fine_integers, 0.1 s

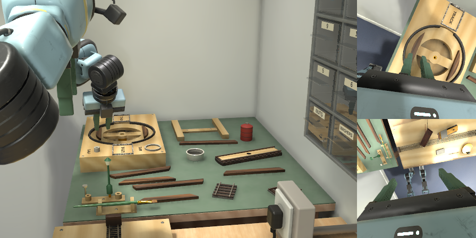R 422 -95 1119, 0 0 -100, 0 -100 0, 110. L 469 454 883, -9 49 -87, 98 17 0, 22. Base. Camera 479 -835 1316, 16 94 -31, 99 -17 0
42168,-9479,111861,-31415,4,7,11000,46888,45439,88261,-17380,-20704,-4574,2191,0,0,0

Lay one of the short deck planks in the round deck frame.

42157,-9473,111864,-31412,2,8,11000,47951,42773,88588,-15932,-22349,-3662,2191,24,-3,-1
